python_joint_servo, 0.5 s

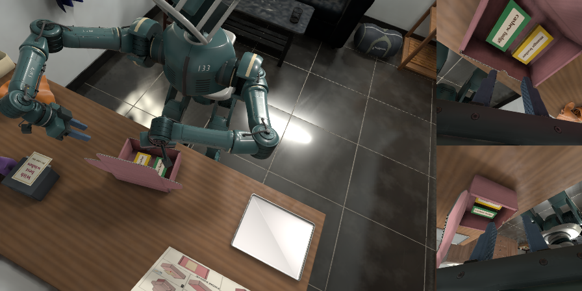R joints 115 48 -109 78 -41 96 -109, 464 -232 203, -31 44 -84, -68 -72 -14, 42. L joints 100 23 -87 97 -66 83 -76, 403 -5 159, -16 -27 -95, 50 -85 16, 40. Torso joints 254. Base. Camera 770 269 974, -49 -7 -87, -33 94 11
right.servo_j([2.007, 0.837, -1.910, 1.362, -0.720, 1.680, -1.897])
right.gripper.move(0.042)
left.servo_j([1.748, 0.406, -1.517, 1.691, -1.159, 1.451, -1.333])
left.gripper.move(0.040)
torso.move(0.254)
base.move(0.000, 0.000, 0.000)

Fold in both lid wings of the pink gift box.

right.servo_j([1.936, 0.731, -1.905, 1.078, -0.423, 1.642, -1.598])
left.servo_j([1.651, 0.811, -1.421, 1.900, -0.988, 1.295, -1.086])
left.gripper.move(0.022)
